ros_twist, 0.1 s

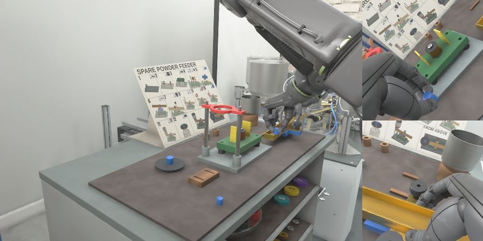R 456 -387 61, 1 46 -89, 100 -2 0, 32, tips 13 17 104, 19 60 106, 5 64 106, -8 36 47, -18 35 43. L 354 -61 140, 6 0 -100, -99 14 -6, 6, tips 16 -30 104, 20 -50 105, 6 -46 105, -9 -36 47, -18 -35 43. Base. Camera 29 688 397, 64 -71 -29, -75 -67 0

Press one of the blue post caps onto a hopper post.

right_twist: {linear: {x: 0.049, y: 0.017, z: 0.045}, angular: {x: 0.11, y: -0.09, z: 0.00}}
right_gripper: {position: 0.017}
right_thumb: {thumb_x: 0.004, thumb_y: -0.021, thumb_z: 0.010}
right_index: {index_x: 0.006, index_y: 0.010, index_z: 0.000}
right_middle: {middle_x: 0.003, middle_y: 0.009, middle_z: 0.010}
right_ring: {ring_x: 0.000, ring_y: 0.000, ring_z: 0.000}
right_little: {little_x: 0.000, little_y: 0.000, little_z: 0.000}
left_twist: {linear: {x: 0.000, y: 0.000, z: 0.000}, angular: {x: 0.00, y: 0.00, z: 0.00}}
left_gripper: {position: 0.000}
left_thumb: {thumb_x: 0.000, thumb_y: 0.000, thumb_z: 0.000}
left_index: {index_x: -0.006, index_y: 0.014, index_z: -0.004}
left_middle: {middle_x: -0.002, middle_y: -0.011, middle_z: 0.002}
left_ring: {ring_x: 0.000, ring_y: 0.000, ring_z: 0.000}
left_little: {little_x: 0.000, little_y: 0.000, little_z: 0.000}
cmd_vel: {linear: {x: 0.000, y: 0.000}, angular: {z: 0.00}}
